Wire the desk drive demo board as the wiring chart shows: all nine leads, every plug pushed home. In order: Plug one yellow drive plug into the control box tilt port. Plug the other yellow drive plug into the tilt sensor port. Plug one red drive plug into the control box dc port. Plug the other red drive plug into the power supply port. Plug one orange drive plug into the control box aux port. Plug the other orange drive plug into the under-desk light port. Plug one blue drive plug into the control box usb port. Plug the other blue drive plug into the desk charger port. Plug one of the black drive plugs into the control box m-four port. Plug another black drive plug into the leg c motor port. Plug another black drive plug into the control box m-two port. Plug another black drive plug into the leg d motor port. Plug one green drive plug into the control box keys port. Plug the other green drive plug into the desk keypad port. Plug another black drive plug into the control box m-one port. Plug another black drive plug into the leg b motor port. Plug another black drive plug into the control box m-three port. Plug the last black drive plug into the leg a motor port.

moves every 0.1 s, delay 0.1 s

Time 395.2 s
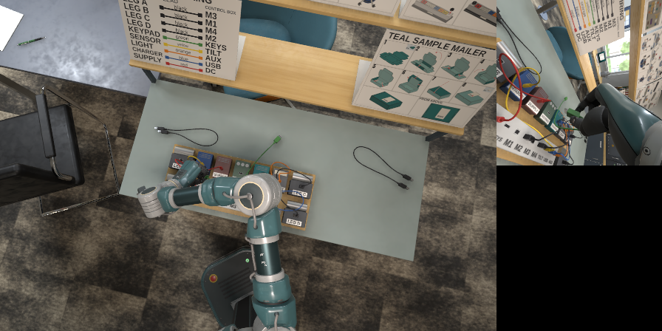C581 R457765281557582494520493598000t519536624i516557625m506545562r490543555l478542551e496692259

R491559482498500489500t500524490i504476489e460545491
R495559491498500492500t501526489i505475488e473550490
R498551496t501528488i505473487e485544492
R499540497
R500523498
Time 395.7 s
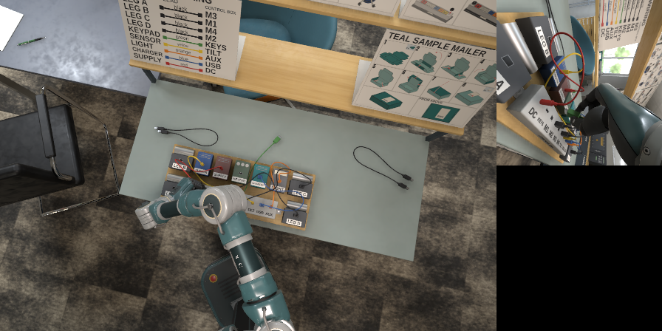C581 R452795270573568491518493598000t518536624i516557625m506545562r490543555l478542551e477712254

Rt501529487i506472486
Rt499522491i504478490
Rt498514495i502486495
hold
hold
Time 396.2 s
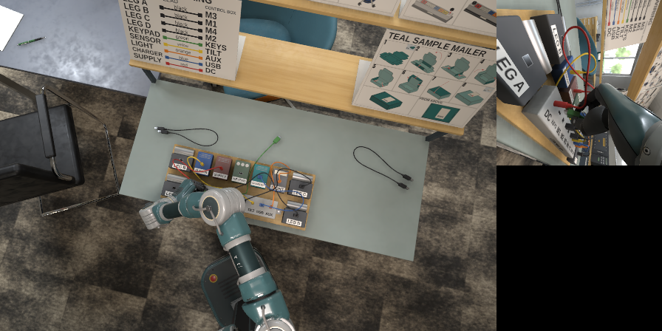C581 R452801270572568492518493598000t517536624i517557625m506545562r490543555l478542551e476717253

R500500499
R500500500
hold
R500499499
hold
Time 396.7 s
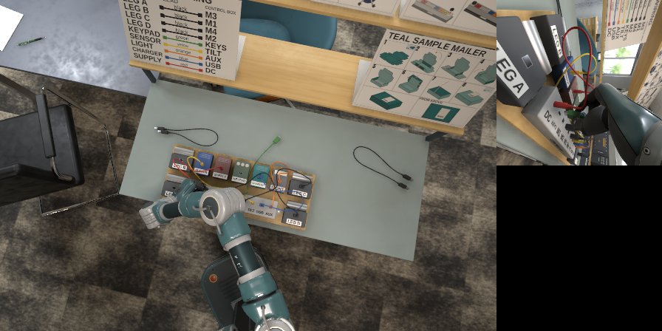C581 R452801271572568492518493598001t515536624i516558626m506545562r490543555l478542551e476717253

hold
R500500498500499496500
R500501498499499492500
R499501498499499490500
R499501498499499491500
hold
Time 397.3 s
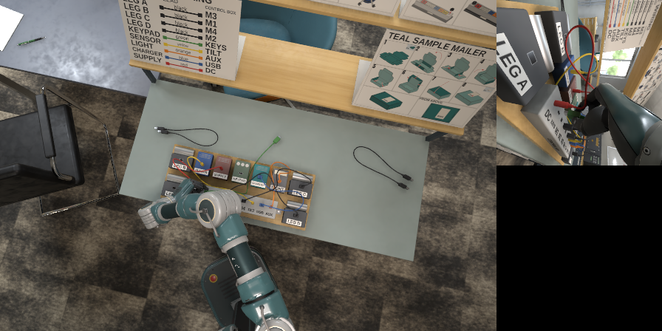C581 R452801271578562492516492598001t515536624i516558626m506545562r490543555l478542551e473718251

R500500498499500498500
hold
hold
R499503498501500499500
R499506498502499499500
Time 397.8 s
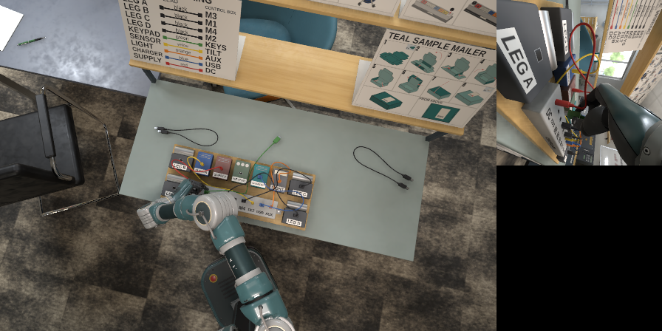C581 R453801270581558491516493598001t515536624i516558626m506545562r490543555l478542551e471720250

R499508498502499499500
R500507498
R500506498
R500505499t502515495i503484494
R500504498t502518494i503481493
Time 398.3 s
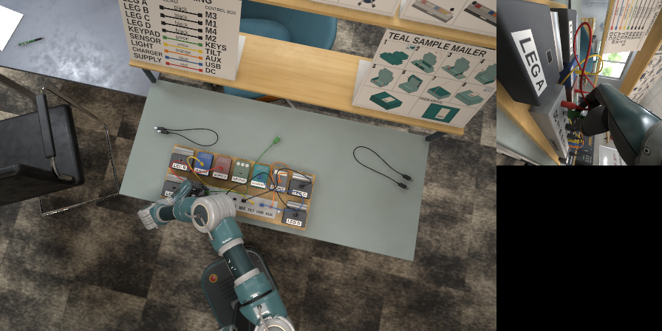C581 R452805270582557493515490598001t515536624i516558626m506546562r490543555l478542551e470723249

Rt502521492i504478491
Rt503524490i505476489
Rt503527488i505473487
Rt505533484i507466482m500499501r500500501
R500503497t507541477i509460474
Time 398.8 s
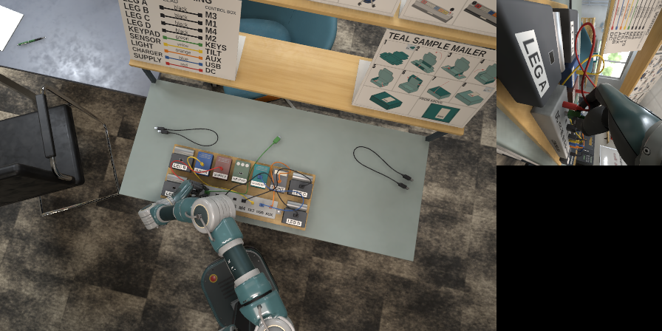C581 R452805271582557493515490598000t514537624i516558626m506546562r490543555l478542551e470723248

R500505495501500499500t507542476i509459473
R500507493503500499500t507542475i509458472
R499510492503500499500
R499512491503500499500
R500513491503500499500e500517494
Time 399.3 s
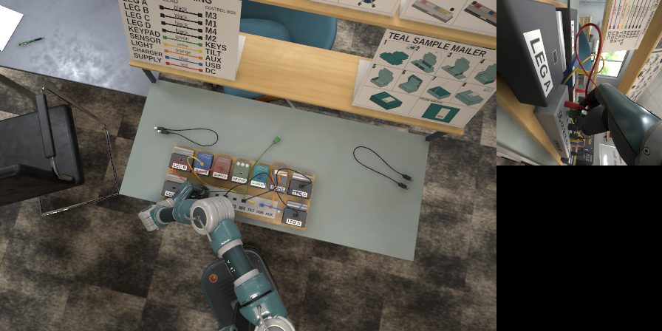C581 R452806270582557495515487598000t513540623i516560626m506545563r490543556l478542551e468725247

R500513491e502518495
R500513493501499499500t510533479i511450470e502516495
R500512492
R499511491500499500500t512529482m500500499
R499511491499500500500
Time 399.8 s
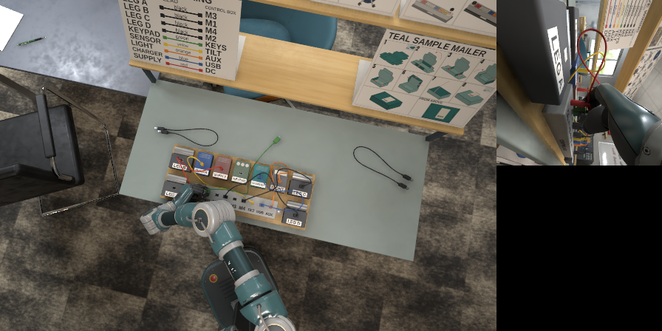C581 R452809268583556499515480597000t507550619i514568627m506545564r490543556l478542551e469730245

R499511491e501512496
R500510491498500499500
hold
R500509493t513523485
hold
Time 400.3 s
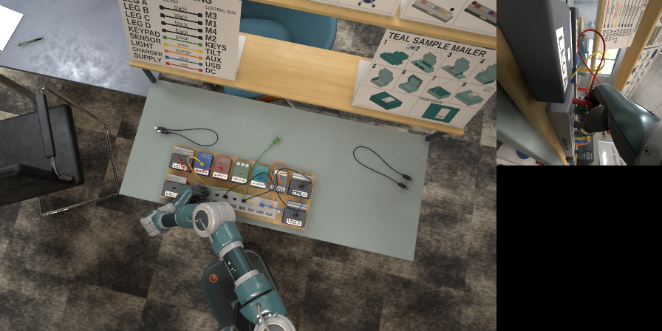C581 R452810268583556500515478596000t507554617i514571627m506546563r490543556l478542551e469732245

hold
R500509491
R499509490
R499510489
hold
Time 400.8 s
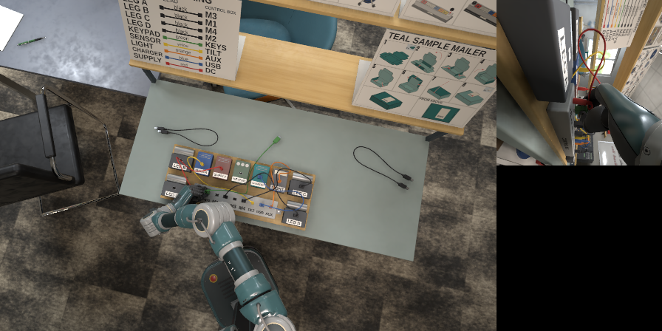C581 R452810267583556500515477596000t507554617i514572627m506546563r490543556l478542551e469732245

hold
hold
hold
R501502501499500500500t511519488i510448475m500499501l501499501
R501496508500500499500t509502499i507462487m500498504r500499502l500500502
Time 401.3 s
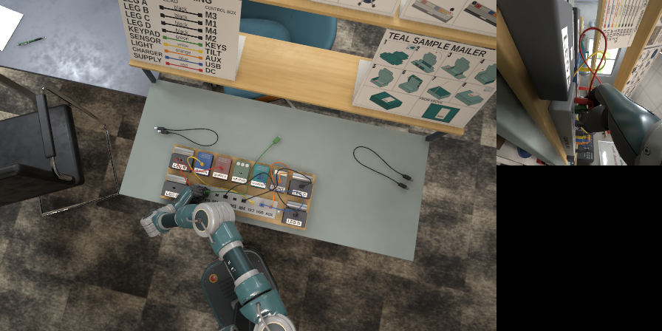C581 R452811267583556500515478596000t508554617i514572627m506546563r490543556l478542551e468733244

R501496509t506483506i502485497m500498506r500499505l501497505
R499497505t506479505i500498498m500499509r500498505l500498504
R495496501500500500500t507484503m500499507r500499504l500499503
R490492499t504489502m500500507l500500502e498501498
R485487500t501497501r500500502
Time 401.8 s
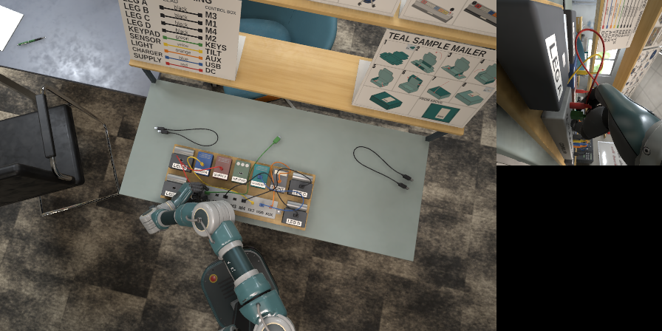C581 R451808270583556500515477596010t515529624i515565625m506544573r490541562l478540556e469731245

R481483501t499501500m500500502r500500502l500500502
R478475502r500500502e483482495
R481473501m500500499r500500502l500500502e484477496
R489480500m500500498
Rr500499501
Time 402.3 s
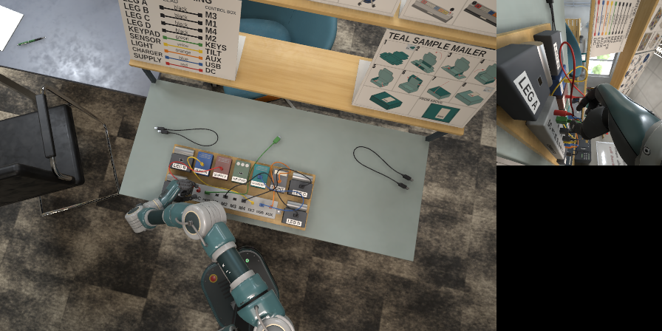C581 R442798271583556500515477596012t515528624i515566625m506544576r490541565l478540559e463725244

R500499499l501499500
hold
Ri500500501
Rt500496501i500506502
Rt500484502i499519502
Rt500470501i500531500
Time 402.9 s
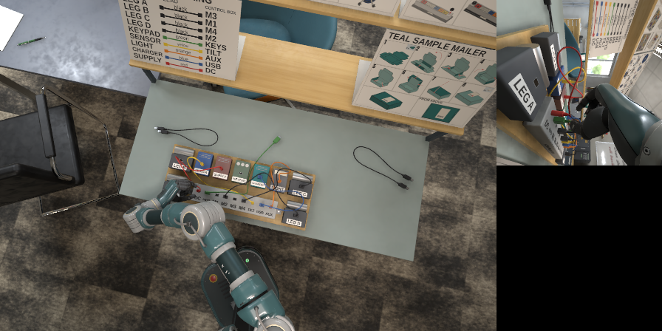C581 R442797271583556500515477596013t515527625i515567626m506544575r490540566l479539559e463724244

Rt500466498i500532497
Rt500476496
hold
hold
hold
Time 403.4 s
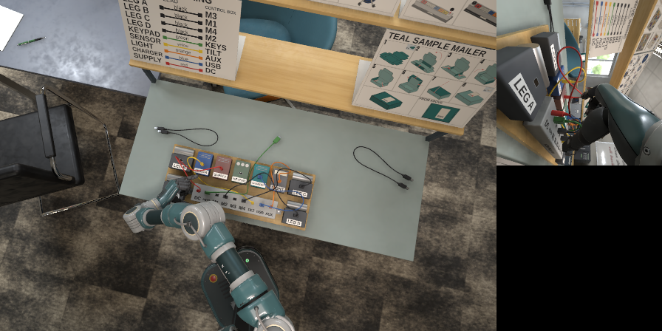C581 R442797271583556500515477596068t515490624i515603625m506544575r490540566l479539559e463724244

hold
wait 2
R503479500t500511502i500495501e501478506
R508461504500502502500t500515501i500489501e507458513
R523457514501510509500t500515497i500489500e526454523
R539467523502517515500t500511492i500493499
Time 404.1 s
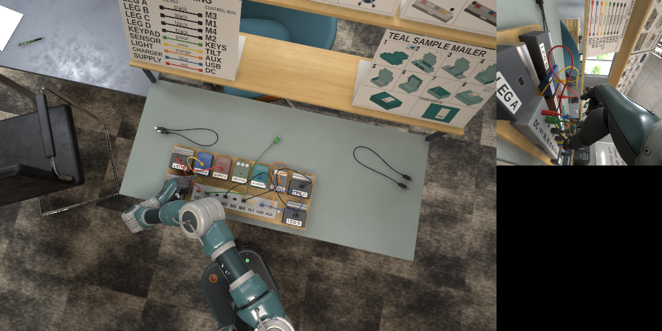C581 R443790272583556500516477596058t515497624i515597626m506544575r490540566l479539559e464715246

R550479530504522519500t501512484i500492490
R552489530506524520500t501510486i501488482
R550495528508525520500t501511490i501490484
R546497525510525520500t501511496i501491491
R543497522512525519500t500506499i500495498
